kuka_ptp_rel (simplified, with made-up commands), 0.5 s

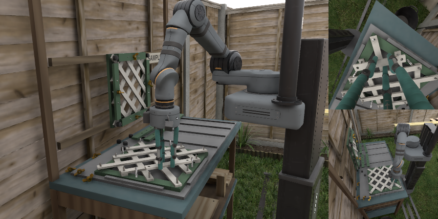R joints -10 -71 45 112 -8 26 79, 271 373 81, 1 0 -100, 5 100 0, 35. Torso joints 863. Base. Camera -268 1095 476, 58 -78 -22, -80 -60 -1

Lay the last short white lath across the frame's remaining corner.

PTP_REL {A1 0.07, A2 0.24, A3 1.42, A4 -0.57, A5 1.59, A6 -0.93, A7 -1.24}
GRIP(0.0)
